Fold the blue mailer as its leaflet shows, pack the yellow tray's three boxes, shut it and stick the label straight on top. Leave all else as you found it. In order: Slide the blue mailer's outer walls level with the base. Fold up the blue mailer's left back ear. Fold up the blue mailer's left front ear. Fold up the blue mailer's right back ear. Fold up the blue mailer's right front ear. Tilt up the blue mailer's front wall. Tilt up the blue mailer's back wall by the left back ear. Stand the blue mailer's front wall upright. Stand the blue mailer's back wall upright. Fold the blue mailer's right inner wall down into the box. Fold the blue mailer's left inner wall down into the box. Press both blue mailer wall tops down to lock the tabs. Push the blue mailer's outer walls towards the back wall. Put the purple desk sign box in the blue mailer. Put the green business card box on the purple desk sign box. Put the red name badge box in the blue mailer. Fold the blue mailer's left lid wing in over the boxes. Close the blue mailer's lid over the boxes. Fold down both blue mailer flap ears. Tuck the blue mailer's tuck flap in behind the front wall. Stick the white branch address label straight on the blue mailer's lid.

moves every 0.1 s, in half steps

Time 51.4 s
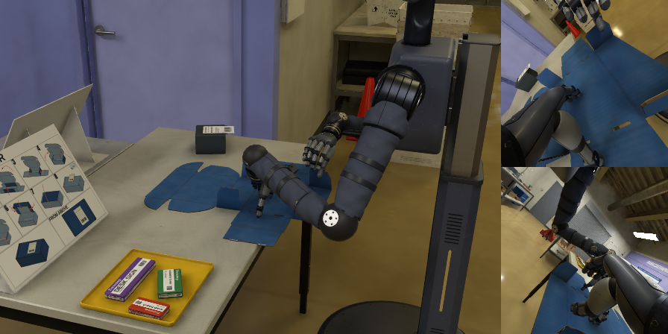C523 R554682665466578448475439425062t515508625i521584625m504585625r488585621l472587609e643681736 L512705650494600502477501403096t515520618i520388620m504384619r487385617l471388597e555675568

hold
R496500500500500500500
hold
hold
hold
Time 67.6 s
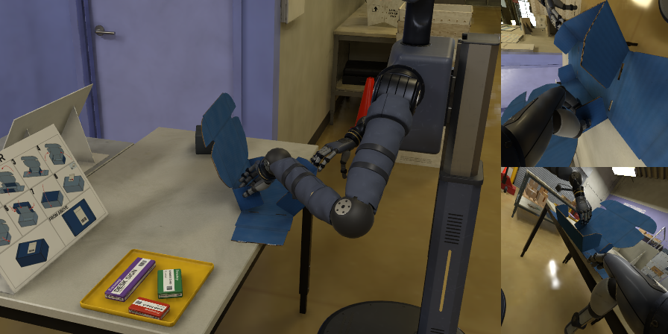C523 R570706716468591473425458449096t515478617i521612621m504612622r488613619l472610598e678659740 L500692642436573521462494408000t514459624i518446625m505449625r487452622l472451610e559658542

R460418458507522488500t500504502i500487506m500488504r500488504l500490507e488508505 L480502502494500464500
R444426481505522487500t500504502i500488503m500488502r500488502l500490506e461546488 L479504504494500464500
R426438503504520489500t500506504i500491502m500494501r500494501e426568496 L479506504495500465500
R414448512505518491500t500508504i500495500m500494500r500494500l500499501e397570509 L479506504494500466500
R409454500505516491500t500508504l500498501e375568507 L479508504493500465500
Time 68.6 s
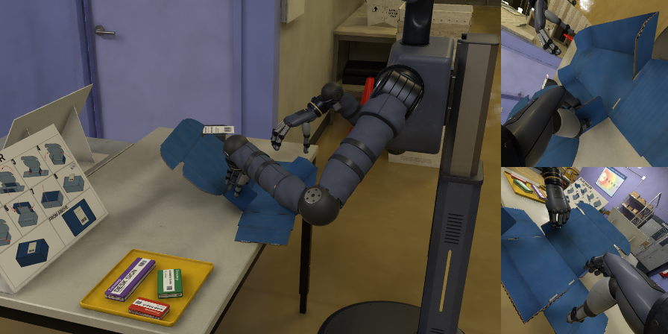C523 R533678699481598490406479473087t515494624i521596626m504597625r488597621l472597606e627684733 L493692643472595516462504408000t514459624i518446625m504449626r487452622l472451610e542657554

R485484400505516491500t500504500i500501499m500501500e418516438
R505494398506516490500t500506501i500498500m500499500e433504465
R528510405507518488500t500497499i500503499m500502500e449496488 Lt502474487r502505497
R550526420507520488500i500502500e477500484
R570532456506518490500i500502500e523508485
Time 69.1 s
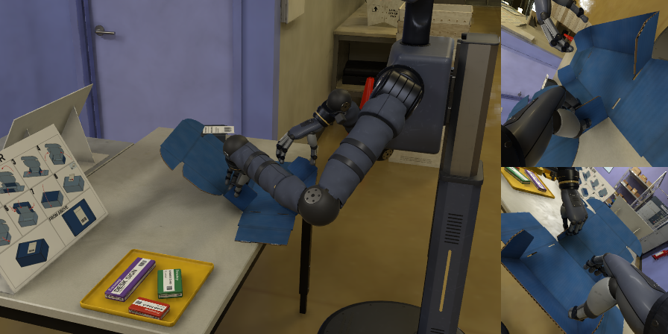C523 R538679676489599498402489487083t515499625i521596625m504597625r488597621l472597606e611686723 L493692643473595516462504408000t514459624i518446625m504449626r488452622l472451610e542657554

R579536489505514491500t500498500e564510494
R552562503e585504506
R516584500
R500562500 L500506500
R498522499
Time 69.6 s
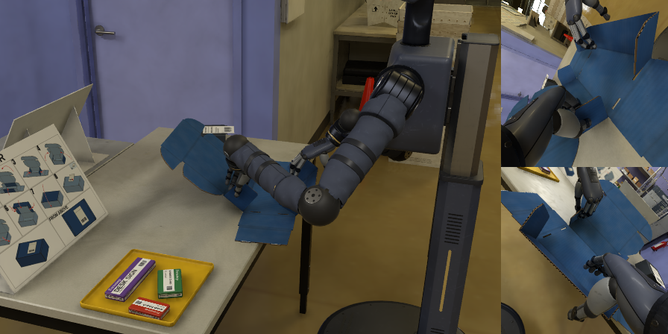C523 R549695675493600501401493493086t515497625i521597625m504597625r488597621l472597606e627687725 L493692643473595516462504408000t514459623i518446625m504449625r488452622l472451610e542657554

hold
hold
Lt501474488r500504498
hold
hold
R502498501
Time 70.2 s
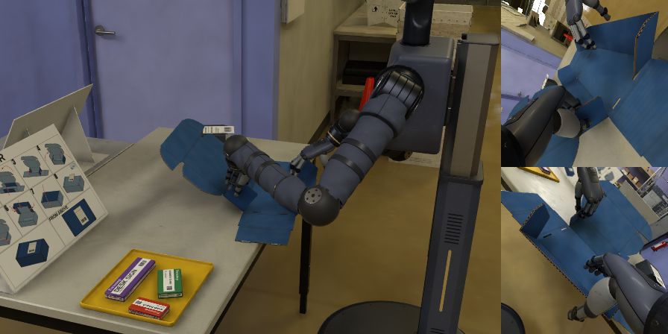C523 R549695674493600501401493493086t515497625i521597625m504597625r488597621l472597606e628687725 L493692643473595516462504408000t514459624i518446625m504449626r487452622l472451610e542657554

hold
hold
hold
R499520506499498497500t500504500i500495500m500495500r500494500l501496502
R497538510499496495500 Lr501505498
R496540507500496493500t500504500i500495500m500495500r500494500l500496502
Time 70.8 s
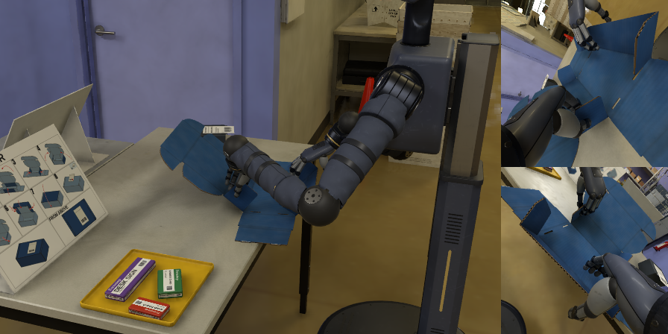C523 R549697675494600501401494492081t515499625i521594625m504595625r488594621l472596607e629686727 L493692643473595516462504408000t514459624i518446625m504449626r487452622l472451610e542657554

R495532501500498493500t500504500i500495500m500495500r500494500l500497501
R494516499498500492500t500504500i500495500m500495500r500495500l500496501
R492502498499500490500t500504500i500495500m500495500r500495500l500495501
R489498498499500490500t500504500i500495500m500495500r500495500l500496500
R487498499499500490500t500504500i500495500m500495500r500495500l499499499
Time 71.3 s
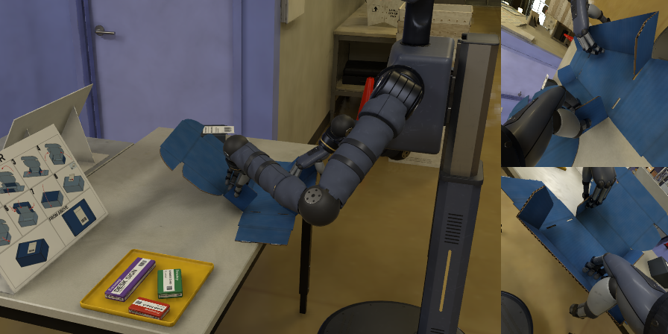C523 R547703675503600500401503490067t515505625i521586625m504587625r488585621l473584610e626686726 L493692643473595516462504408000t514459624i518446625m504449625r487452622l472451610e542657554

R487498499498500492500t500504500i500495500m500495500r500495500l499501499 Lt500474488r502506497
R487498499498500492500t500504500i500495500m500495500r500495500l499503498
R487500499499500490500t500504500i500495500m500495500r500495500l499503498
R487500499499500490500t500499500i500495500m500495500r500495500l499505498
R487502499499500490500i500495500m500495500r500495500l499508498
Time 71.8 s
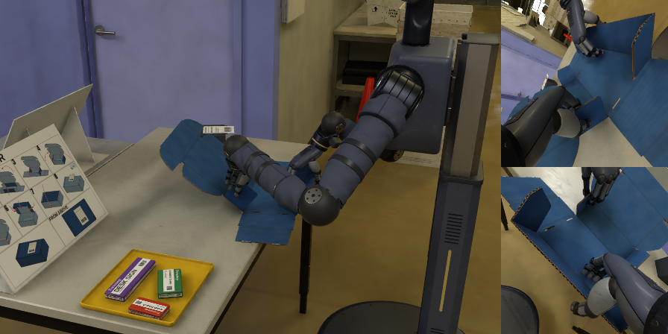C523 R544702675512599498401512490055t515509624i521578625m504579625r488577621l473582611e619687723 L493692643472595516462504408000t514459624i518446625m504449625r487453622l472451610e542657554

R485504498499500490500i500495500m500495500r500495500
R485504498497500489500i500495500m500495500r500495500e469496500
R487506499498500487500i500495500m500496500r500495500e467494508
R490508501i500495500m500496500r500495500e472494511
R493508500500500493500i500495500m500496500r500496500e481494512
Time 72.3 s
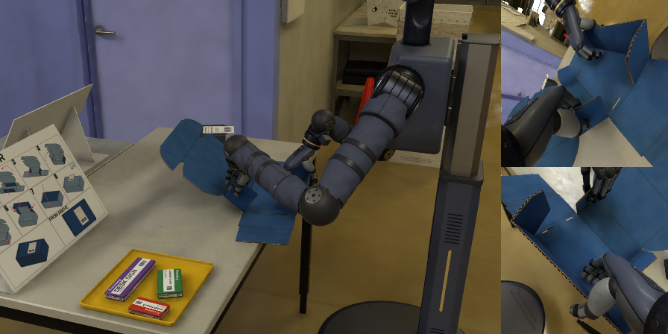C523 R541702675520598497402520490051t515505624i521570625m504571625r488570621l472590609e612686724 L493692643472595516462504408000t514459624i518446625m504449625r487453622l472451610e542657554

Ri500496500m500496501r500496500e489496507
Ri500495500m500496500r500496500
Ri500495500m500496500r500496500
Ri500495500m500496500r500496500
Ri500495500m500496500r500496500
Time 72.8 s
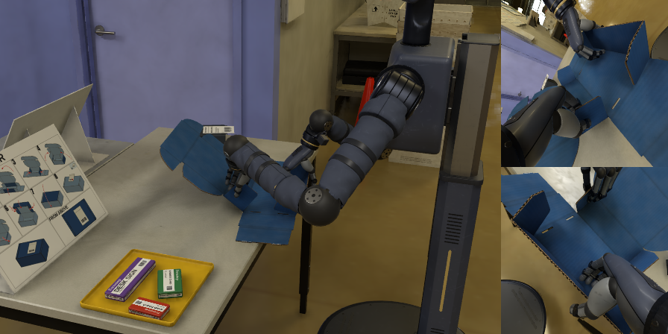C523 R541703675522598496403521490045t515505624i521564625m504565625r488564621l472590609e610685725 L493692643472595516462504408000t514459624i518446625m504449625r487453622l472451610e542657554

Ri500495500m500496500r500496500
Ri500495500m500496500r500496500
R496502502500502493500i500495500m500496500r500496500e486496503
R495500501500500488500i500495500m500496500r500496500e473492507
R493500500499500486500i500500499m500496500r500495500e470490508
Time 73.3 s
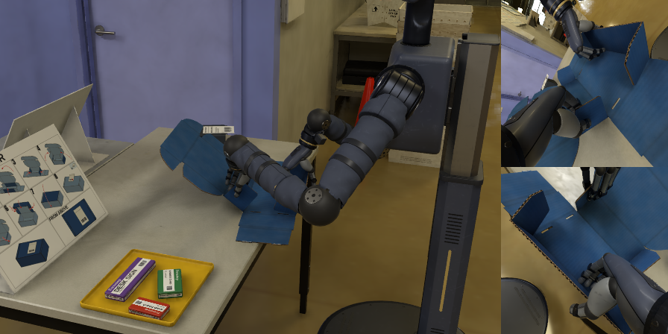C523 R541702675526596496404526490038t515505624i521557626m504558625r488558621l472590609e607685725 L493692643472595516462504408000t514459624i518446625m504449625r487453622l472451610e542657554

R495500501498500485500m500496500r500495500e470492508
R497500501498500485500i500501499m500496500r500495500e473492507 Lt499475488
R497500501498500487500m500496500r500496500
R497500501500500493500t500505500m500501500r500499500e484494504
Rt501516499i500495498m500498498
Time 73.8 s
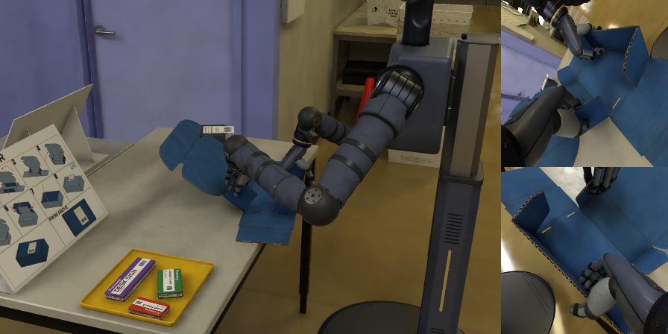C523 R540702675536593494407536489036t515506624i521558625m504555626r488552622l472590609e601683727 L493692643473595516462504408000t514459624i518446625m504449625r487453622l472451610e542657554

R500500500t501527497i499490496m500495497l500499500
Rt501526496i499488495m501492496
Rt501516498i499488495m501492496
Rt501510498i500489495m501493496l500498500
Rt500507499i500490496m500494497
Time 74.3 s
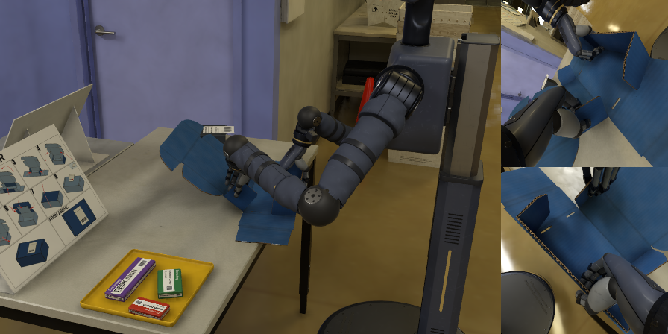C523 R540702675536593494407535490007t516530622i520552623m505550623r488552622l472588609e601683727 L493692643473595516462504408000t514459624i518446625m504449625r487453622l472451610e542657554

Rt501513497i500486496m500488497r500497500l500498501
Rt500512497i499484495r500495500l500498500
Rt500512496i498483494m501488497l500499500
Rt500515496i497482493
Rt500516495i497482492l500499500
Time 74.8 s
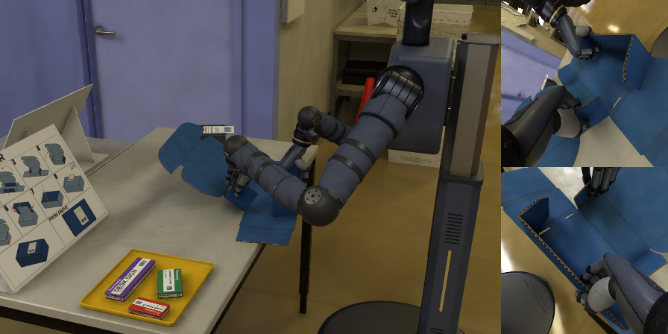C523 R540702675536593495407535490000t517531622i522547624m504544623r488548622l472586609e600683727 L494692643473595516461504408000t514459624i518446625m504449626r487452622l472451610e542657554

hold
hold
Li502518492r502507496
Lt499486495i502511496m500504498r501504498
Lt500499500i500501500m500501500r500501500
Lt500501500i500499500m500499500r500499500l500498500
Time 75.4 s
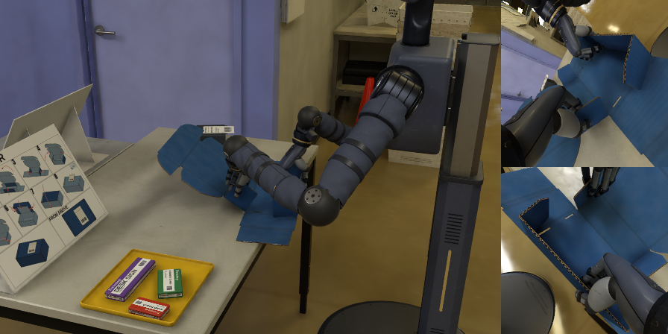C523 R540702675536593494407535490000t516530622i521546624m505543623r488547622l472584610e601683727 L493692643473595516461504408000t514461624i518445626m504448626r487452623l472451610e542657554

Lt500502500i499497500m500497500r500497500l500497500
Lt500503499i499496499m500496499r500496500l500496500
Lt500507500i500493500m500494499r501493500l500490500
Rt499518495 Lt501516500i501485500m500485500r499477501l500480500
Lt501517500i502488500m500482500r500482500l500479500
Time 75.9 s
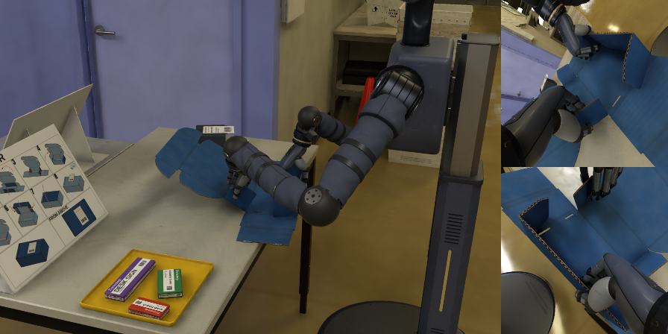C523 R540702675536593494407535490000t516530623i521546624m505543623r488547622l472584610e601683727 L493693643473595515462504408021t514472624i518434625m504437625r487437623l472435610e542657554

Li502489500r500487499
Lt500506500i502494500r501493498l500492499
hold
Li501498500l500498500
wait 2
Rt498517494i498483491
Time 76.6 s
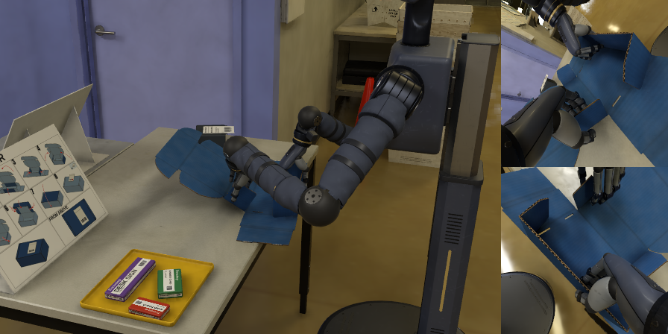C523 R540702675535593494407535490000t516530623i521546624m505543624r488547622l472584610e601683727 L493693643473595515462504408040t515481624i521426625m504426625r488425621l472423609e542657554

hold
L504490498
L516468493
L524450491
L528444491
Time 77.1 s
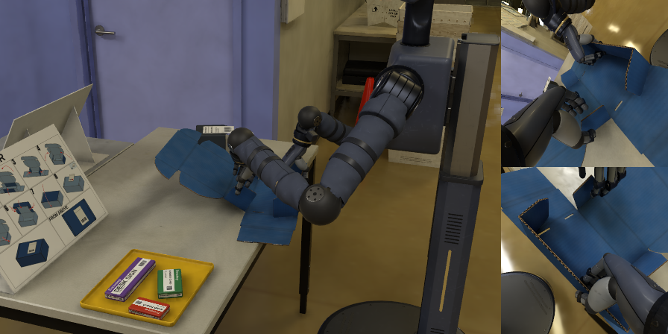C523 R540702675536593494407535490000t516530622i521546624m505543623r488547622l472584610e601683727 L496687642473595516462504408040t515481624i521426625m504426625r488425621l472423609e542655551

R502504501500500496500 L529454490500498496500
R503504499500504496500e496496507 L535472488504492486500
R503504499499506497500e494494510 L538484487509488477500
R502504497501508498500e494494510 L539488489510486476500
R502504497501510498500e493496503 L539490489510486476500e527498479
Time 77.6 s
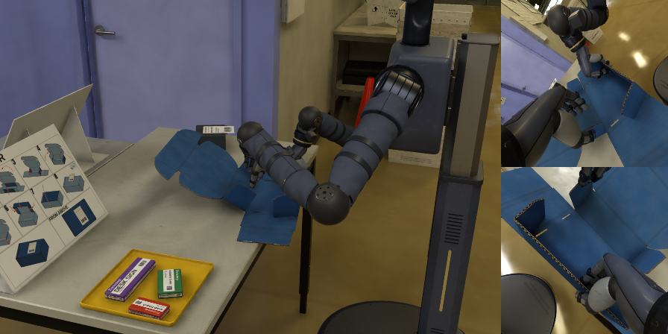C523 R540702674535593493406535495000t515530622i521545624m505543623r488547622l472584610e600682729 L507679639486597519472514405040t515481624i521426625m504426625r488425621l472423609e546651545

R502504497499510497500 L539492486508488475500
R501504494500510496500 L539492486508488475500
R501504494500510496500e495498497 L538490487509488477500
R501504494499510497500e491496507 L531492491507490481500
R502504497501508498500 L516496496503494490500
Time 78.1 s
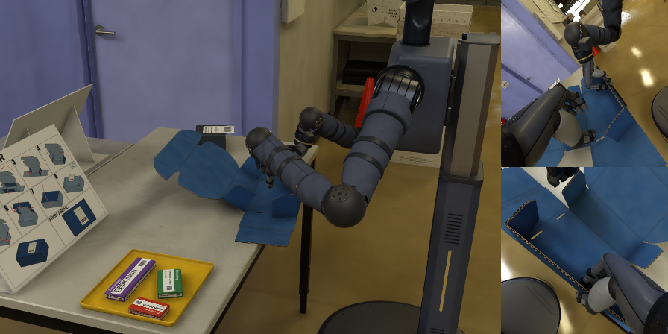C523 R540702673535593489407535503000t515529623i521544623m505543623r488547622l472584610e599681729 L517676636502597525485525404040t515481624i521426625m504426625r488425621l472423609e553649538

R501504498501506498500e492496505
hold
Ri498486493
hold
hold
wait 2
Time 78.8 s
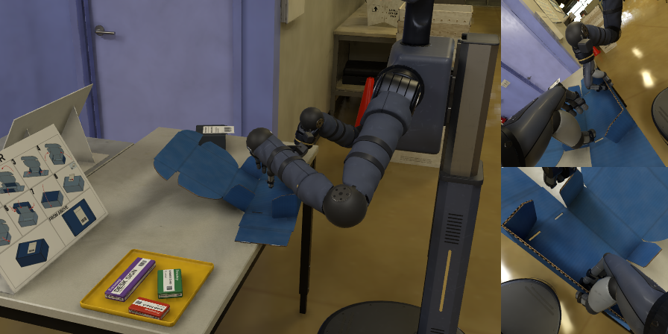C523 R540702673534593488407535506000t514529623i521544623m505543623r488547622l472584610e598681730 L518676636503597525486526404040t515481624i521426625m504426625r488425621l472423609e554649537

L502498497
L504498498
hold
hold
L522522490501484498500t500498500i500502500m500502500r500501500l500501500
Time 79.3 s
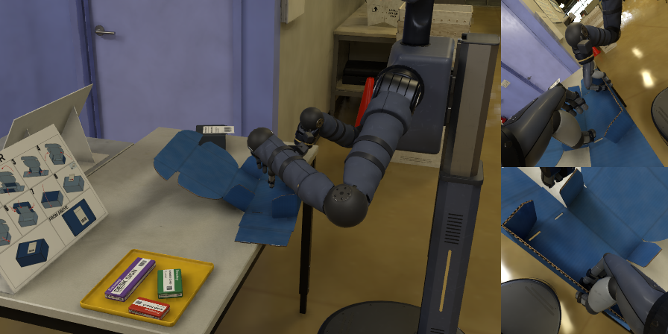C523 R540702673534593488407535506000t515529623i521543623m505543623r488547622l472584610e598681730 L518676636503597526488526404040t515481624i521426625m504426625r488425621l472423609e554649537

L542548483501472498500t500495500i500505500m500505500r500504500l500504500
L536566486500480500500
L514572499t500496500i500504500m500504500r500504500l500505500
L498552527500498500500t501493499i500503499m500502499r500503500
L494522553t500499500i500501500m500501500
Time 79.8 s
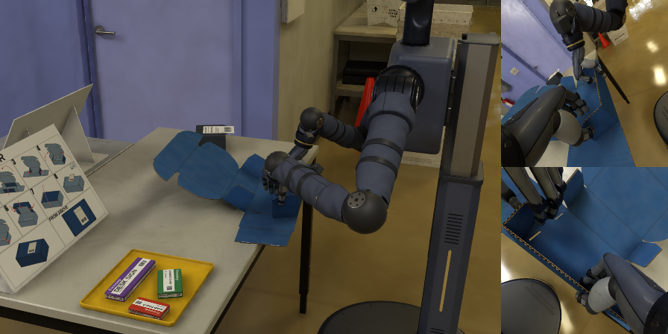C523 R540702673534593489407535506000t514529623i521543623m505543623r488547622l472584610e598681730 L524691637500597526500526403027t515474624i521432625m504432625r488431621l472429609e564650533

L500504563t500495499i500503500m500502500
Rt501519494i498487493 L509500559t501489497i500506499m500503499r500506500l500505500
L511498537t501485496i500508498m500504499
L502498508t500504501i500498500m500498500r500499500l500499500
L491492472t499510503
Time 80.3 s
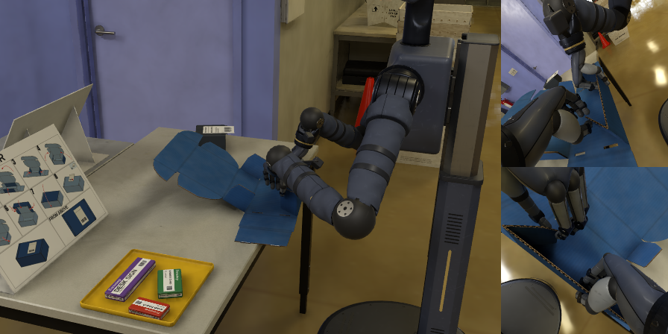C523 R540702673534593488407535505000t515529622i521544623m505543623r488547622l472584610e598681730 L525691646500597526500526403017t515467623i521436624m504434625r488434621l472432609e560659542

L486482450t499512503
L490468459t500504501
L495456481
L499450495
L491454499497502501500
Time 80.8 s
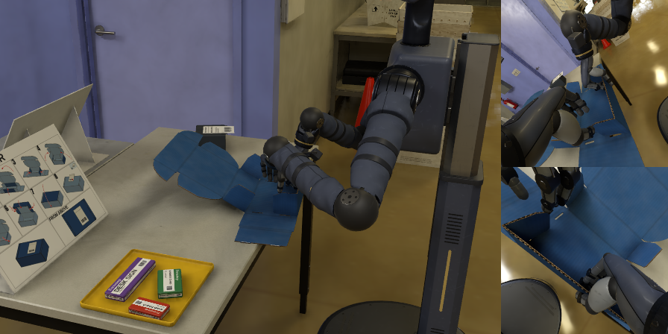C523 R540702673534593488407535505000t515529622i521544623m505543623r488547622l472584610e598681730 L523681638500597526499526403028t515475625i521432625m504431625r488431621l472429609e560649535

L461470503492512502500
L429486506485524505500
L412494511480530507500
L411494512480530507500
R499504502499500497500 L412494511480530507500
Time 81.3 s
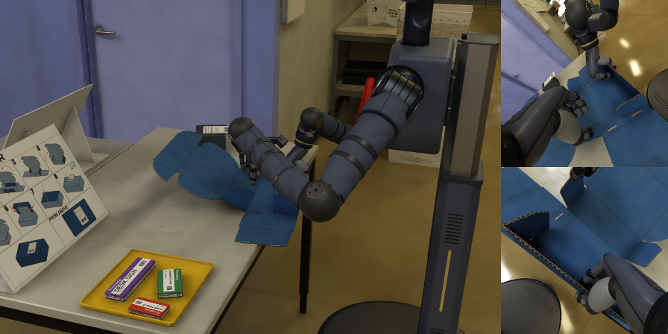C523 R540702673534593488407535505000t515529622i521544623m505543623r488547622l472584610e598681730 L503677640499599511476511404028t515475625i521432625m504431625r488431621l472429609e542652549

L419494508480528507500
L450496505488518505500
L482500503
L500500500499500502500
hold
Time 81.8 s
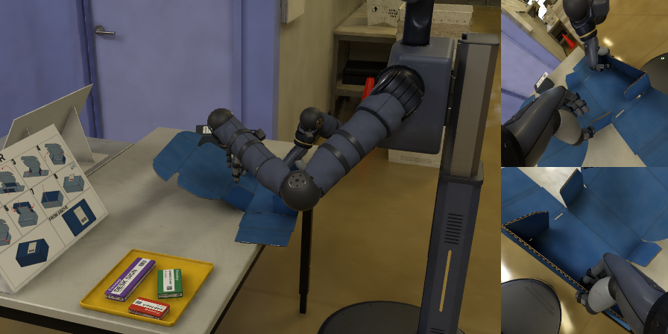C523 R540702673535593488407535505000t515529622i521544623m505543623r488547622l472584610e598681730 L495677641497600504465503406028t515475625i521432625m504431625r488431621l472429609e532650559

hold
L497522501
L496540500499500497500
L497548501
L498544503
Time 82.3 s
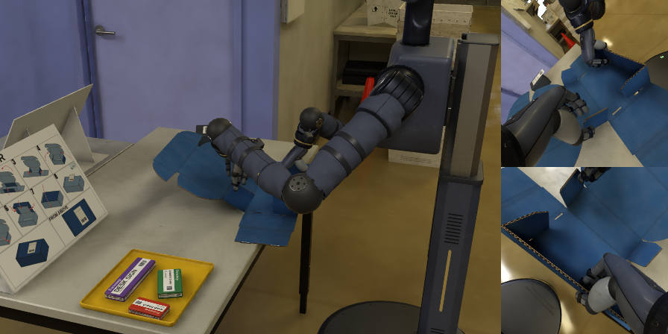C523 R540702673535593488407535505000t515529622i521544623m505543623r488547622l472584610e598681730 L494685641498600503465503406028t515475625i521432625m504431625r488431621l472429609e533652560

L499532502
L500518500
hold
L499502502
hold
hold
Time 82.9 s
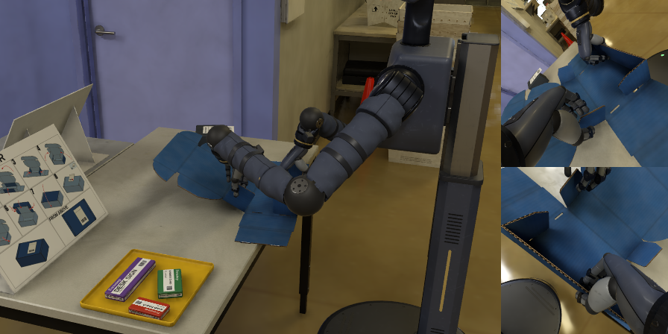C523 R540702673535593488407535505000t515529622i521544623m505543623r488547622l472584610e598681730 L494688641498600503465503406028t515475625i521432625m504431625r488431621l472429609e534654560

Lt500494500i500503501m500503501r500503500l500505500
Lm500504501r500504500
Lt500494500i500504500m500505500r500504500l501506500
Lt500495500i500507500m500506500r500504500l501506500
Lt500495500i500507500m500506500r500504500l500506500
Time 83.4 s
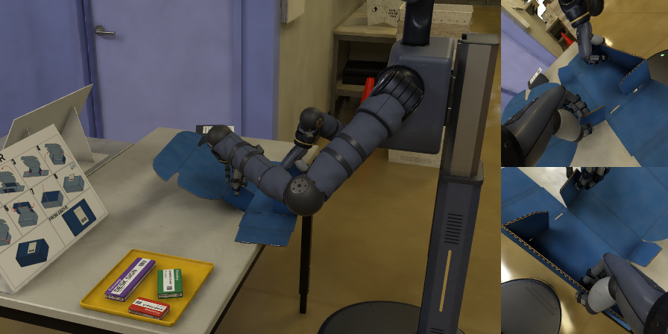C523 R540702673535593488407535505000t515529622i521544623m505543623r488547622l472584610e598681730 L494688641498600503465503406015t515468625i521438626m504437626r488436621l473437610e534654560

Lt500495500m500505500r500504500l500506500
Lt500495500i500507500m500506500r500504500l500506500
Lt500495500i500507500m500506500r500504500l500506500
Lt500495500i500507500m500506500r500504500l500506500
Lt500495499i500505499m500506499r500504500
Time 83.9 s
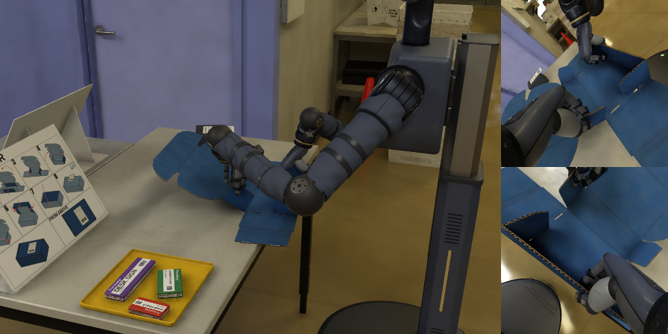C523 R540702673535593488407535505000t515529622i521544623m505543623r488547622l472584610e598681730 L494688641498600503465503406001t515462625i521446627m504446626r488442621l472446610e534654560

Lt501489496i500508497m500502498r500510500l500505500
Lt502478490i499513494m500504497
Lt503470485i499517492m500505496
Lt503472486i498518492m500506497r501504498
Li497519492m500506497r501505498
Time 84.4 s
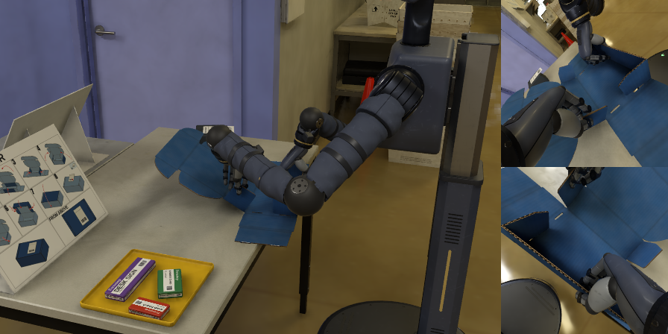C523 R540702673535593488407535505000t515529622i521544623m505543623r488547622l472584610e598681730 L494688641498600504466503406000t519460624i529448626m504449624r488451621l472450610e534654560

L500500500500500500500t499472486r501503498
L502500501501500503500i492519491r500501499
L505500503502502513500
R500504500501500498500 L510498506504506521500
L513496510504506525500
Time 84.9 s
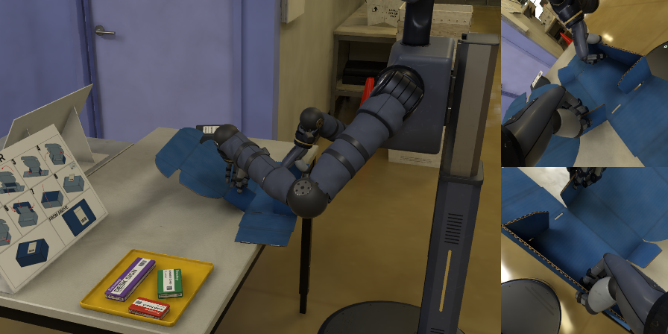C523 R540702673534593489407535506000t515529622i521544623m505543623r488547622l472584610e598681730 L495688642488599506463501407000t517459624i521446626m503448624r488451621l472450610e536654558

R500502500500500500500t502519494 L513498510504506528500
R499502502 L513498510504506528500
R499502502502500501500 L514500508505508526500
L514502508505508526500t500474487
Rt502522494 L512504507507506527500
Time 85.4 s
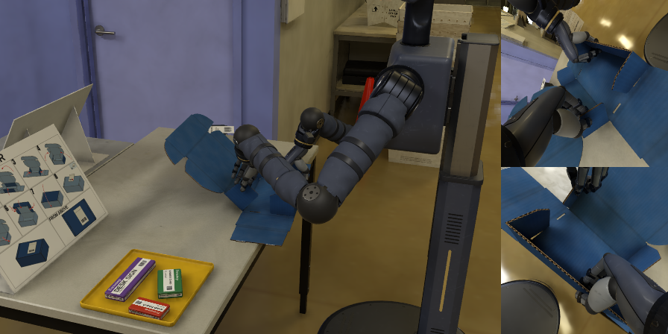C523 R539702673533594489406534506000t515529622i521544623m505542623r488547622l472584610e598681730 L497688645463592512458495409000t517458623i521445626m503448624r488452620l472450610e541655553

R500502500500500500500 L512504507507506527500
L513506505507506527500
L517508503508504526500
L520510498508502526500
L521512496508500526500t499475488i499522490m501504498
